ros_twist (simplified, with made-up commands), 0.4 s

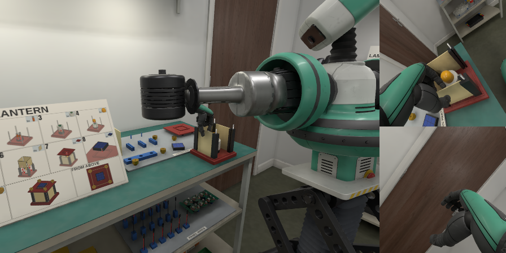R 567 -381 332, 64 -1 -77, 77 0 64, 71, tips 15 4 125, 21 90 125, 4 90 125, -12 90 122, -27 91 109. L 402 231 119, 1 -6 -100, -40 91 -6, 7, tips 15 -31 124, 15 -64 125, 7 -43 72, -10 -41 66, -21 -39 59. Base. Camera -353 649 416, 87 -40 -30, -40 -91 4

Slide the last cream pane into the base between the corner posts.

right_twist: {linear: {x: 0.000, y: 0.000, z: 0.000}, angular: {x: 0.00, y: 0.00, z: 0.00}}
right_gripper: {position: 0.072}
right_thumb: {thumb_x: 0.000, thumb_y: 0.000, thumb_z: 0.000}
right_index: {index_x: 0.000, index_y: 0.000, index_z: 0.000}
right_middle: {middle_x: 0.000, middle_y: 0.000, middle_z: 0.000}
right_ring: {ring_x: 0.000, ring_y: 0.000, ring_z: 0.000}
right_little: {little_x: 0.000, little_y: 0.000, little_z: 0.000}
left_twist: {linear: {x: 0.024, y: 0.049, z: 0.092}, angular: {x: 0.01, y: 0.01, z: 0.42}}
left_gripper: {position: 0.007}
left_thumb: {thumb_x: 0.000, thumb_y: 0.000, thumb_z: 0.000}
left_index: {index_x: 0.000, index_y: 0.000, index_z: 0.000}
left_middle: {middle_x: 0.002, middle_y: 0.001, middle_z: 0.003}
left_ring: {ring_x: 0.000, ring_y: 0.000, ring_z: 0.000}
left_little: {little_x: 0.000, little_y: 0.000, little_z: 0.000}
cmd_vel: {linear: {x: 0.000, y: 0.000}, angular: {z: 0.000}}
